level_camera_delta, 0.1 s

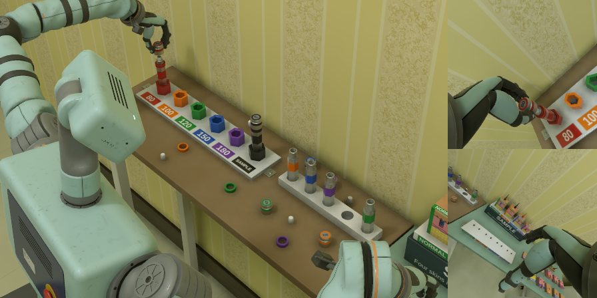R 207 907 634, 0 100 0, 82 0 57, 81, tips 13 -10 103, 18 89 104, 3 90 105. L -222 1081 1580, 0 100 -1, -72 -1 -70, 21, tips 13 -22 104, 20 -55 105, 5 -54 105. Base. Camera 1237, -3 67 74, 100 5 0

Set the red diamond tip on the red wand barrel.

R500500500500500500500 L500504501500501499485t501492498i500504499m500503499 B500500500
